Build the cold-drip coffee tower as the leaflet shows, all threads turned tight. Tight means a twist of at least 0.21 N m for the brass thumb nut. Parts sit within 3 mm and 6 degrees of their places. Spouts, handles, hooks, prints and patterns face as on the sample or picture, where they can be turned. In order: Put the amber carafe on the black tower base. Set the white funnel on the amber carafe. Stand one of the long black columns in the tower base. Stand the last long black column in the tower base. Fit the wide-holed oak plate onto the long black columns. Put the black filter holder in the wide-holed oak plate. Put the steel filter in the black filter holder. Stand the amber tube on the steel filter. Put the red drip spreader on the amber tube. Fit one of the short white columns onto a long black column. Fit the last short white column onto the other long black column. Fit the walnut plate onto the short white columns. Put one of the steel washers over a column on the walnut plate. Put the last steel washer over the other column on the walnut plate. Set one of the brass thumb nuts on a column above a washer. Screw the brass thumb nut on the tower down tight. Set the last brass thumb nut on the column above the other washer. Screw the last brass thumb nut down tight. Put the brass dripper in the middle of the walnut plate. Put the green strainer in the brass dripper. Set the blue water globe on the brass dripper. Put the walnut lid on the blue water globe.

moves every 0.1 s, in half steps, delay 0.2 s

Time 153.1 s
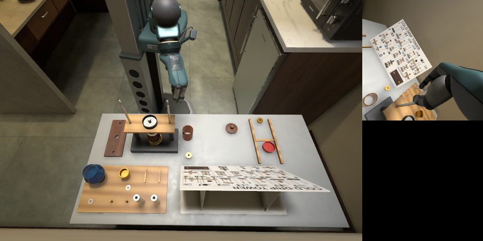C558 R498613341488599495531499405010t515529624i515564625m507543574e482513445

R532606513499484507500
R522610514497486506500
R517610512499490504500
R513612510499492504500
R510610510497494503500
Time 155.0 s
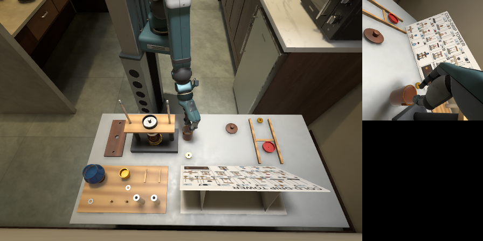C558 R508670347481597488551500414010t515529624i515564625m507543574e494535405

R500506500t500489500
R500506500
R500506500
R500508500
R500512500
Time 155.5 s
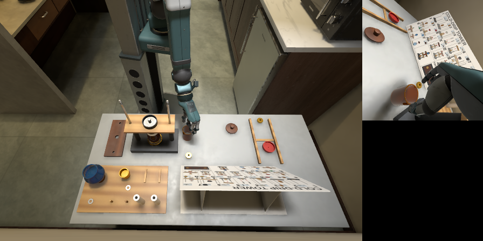C558 R508671347481597489551500414040t515509624i515585625m507543574e494536403

R499520501
R499530501
R499536499
R500536500
R499524501
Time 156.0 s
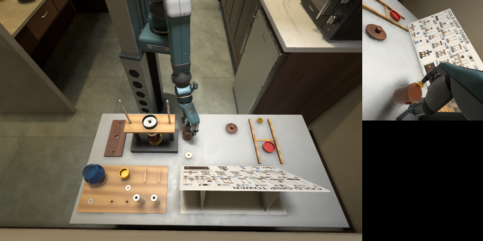C558 R508676347481597488551500414041t515508624i515585625m507543574e495539400

hold
R500500500
hold
hold
hold
Rt500506500i500494500
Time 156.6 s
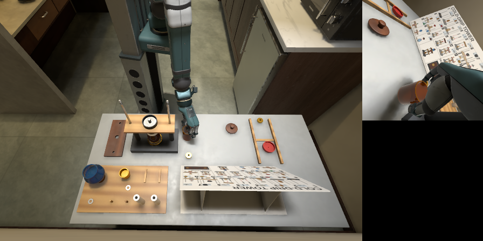C558 R508681347481597488551500414041t515508624i515585625m507543574e495543397

hold
Rt500506500i500494500
Rt500504500i500495500
Rt500503500i500495500
Rt500499500i500500501
Rt501504500i501495500
Rt501511499i501489499m500500497
Rt501516498i502484497
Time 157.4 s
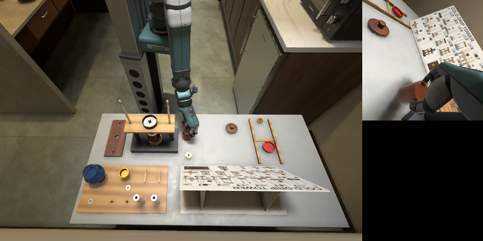C558 R508681347481597488551500414032t515514624i515578626m507543574e495543397

Rm500500497
Rt501517497i502483497m500500497
Ri501484497m500500497
Rm500500497
Rm500500497
hold
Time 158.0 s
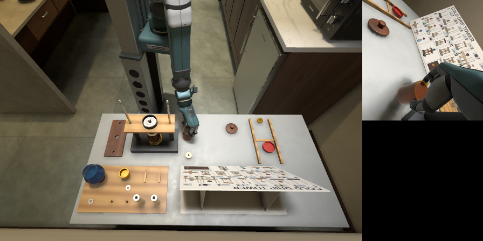C558 R508681347481597488551500414029t515516624i516576625m507543569e495543397

R500488500m500500497
R500464500
R500434500
R500406503m500501498
R499390504
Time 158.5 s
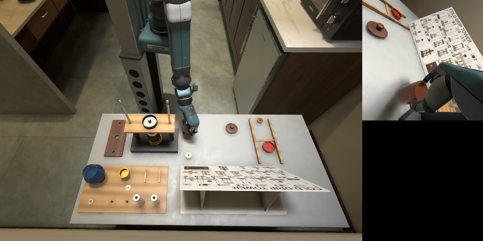C558 R508676347481597488551500414029t516516624i515576625m507543565e495541399

R496384507
R493384510
R490384515500502500500
R480388522500504500500
R469392531500506500500
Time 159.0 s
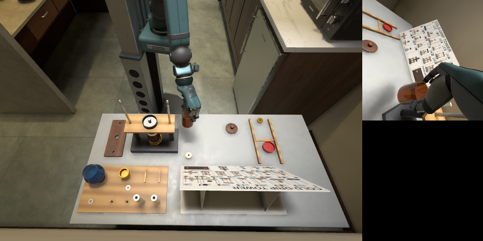C558 R507647349481597488550500414029t516516624i515576625m507544563e489522421

R453400532500510500500
R436412529500516500500
R421426519500520500500
R408440506501524501500
R408462489501524501500
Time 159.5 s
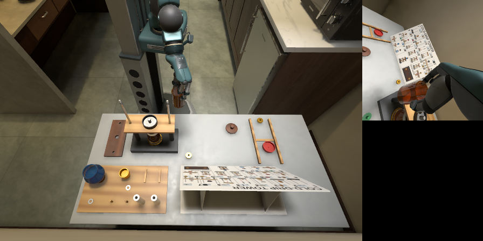C558 R496622356480597489542498409029t516516624i515576625m507544563e482512450

R417488472501522501500
R427516451501518501500
R434540433501516501500
R443548430501512501500
R458542443500508500500
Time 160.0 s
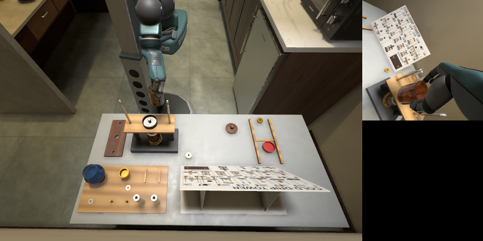C558 R476617350478597494525500403029t516516624i515576625m507544563e479512453

R474528464
R487514484499502501500
R496504496t500516497m500501499
hold
hold
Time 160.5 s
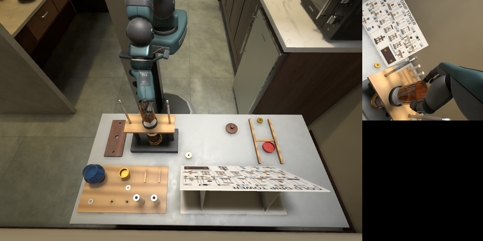C558 R469625340478597496520500402029t516516624i515576625m507544563e477515437

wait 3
R500502500
R500506500
R500510500
R500510500
R500510500
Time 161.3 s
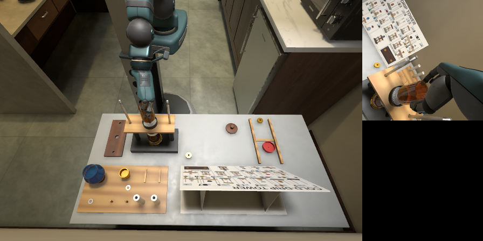C558 R469626340478597496520500402030t515516624i515576625m507545562e477515436

R500512500
R500512500
R500510500
R500510500
R500510500
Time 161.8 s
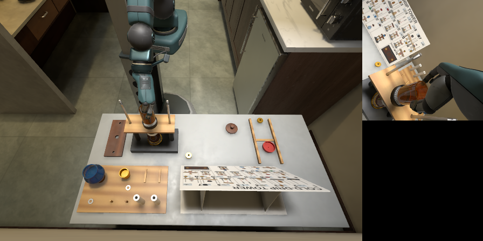C558 R469629340478597496520500402030t515516624i515576625m507545562e477516434

R500512500
R500512500
R500510500
R500510500
R500510500
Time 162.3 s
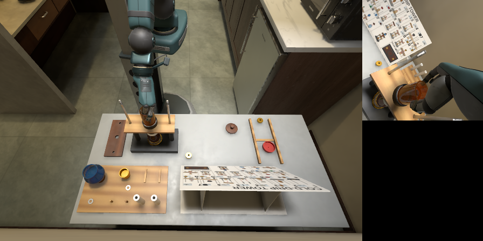C558 R469632340478597496520500402030t515516624i515576625m507545562e477517432

R501510499
R501508499
hold
hold
hold
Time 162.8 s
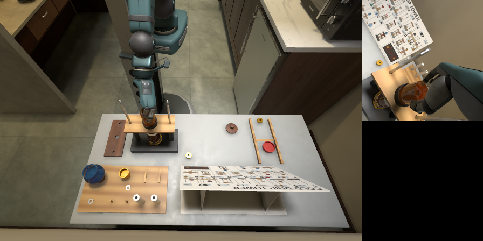C558 R469634340478597496520500402030t515516624i515576625m507545562e477518430

Rt500508499i501492499
Rt500501500i500499500
Rt500498500i500502500
Rt500496500i500504500
Rt500492500i500508500m500499503
Ri500508500m500499506
Rt500496500i500505500m500500507
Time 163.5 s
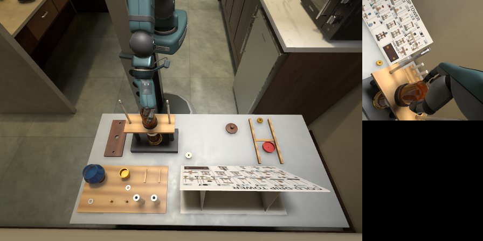C558 R469634340478597496520500402034t515513624i515579625m507545562e477518430

Rm500500506
Rt500501500m500500506
hold
Rm500499503
hold
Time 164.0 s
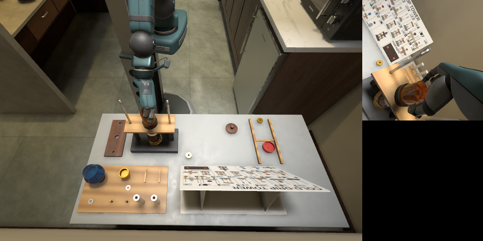C558 R469634340478597496520500402042t515508624i515586625m507544573e477518430

hold
R501478501t500497500i500502500
R501454501500500500500
R508430500499500499500t500498500
R521420496500500497500
R544416493501498493500
